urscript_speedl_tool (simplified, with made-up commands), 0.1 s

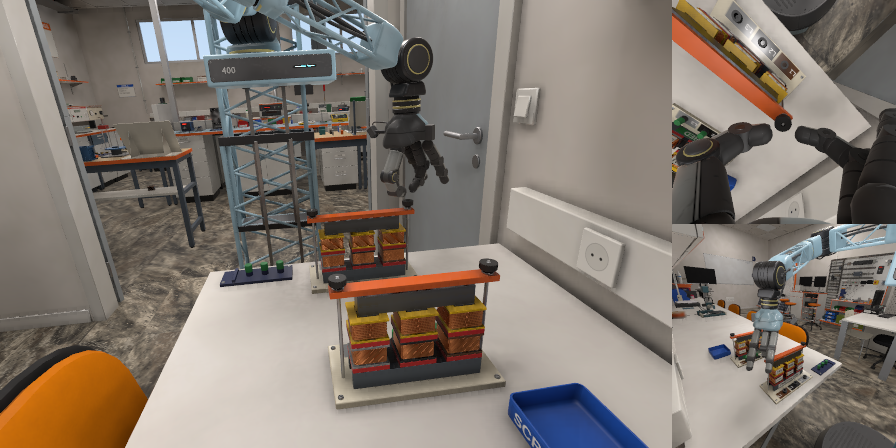R 154 218 795, 2 100 0, 69 -2 72, 27, tips 0 -26 158, 30 122 159, 0 24 161, -30 119 161. Camera 430, -2 34 94, 100 6 0

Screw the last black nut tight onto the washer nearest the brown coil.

speedl(in_tool([0.000, 0.000, -0.007, 0.00, 0.00, 0.00]), a=5)
rq_move(210)
set_thumb([0.000, 0.000, 0.000])
set_index([0.000, 0.000, 0.000])
set_middle([0.000, 0.005, -0.009])
set_ring([0.000, 0.000, 0.000])
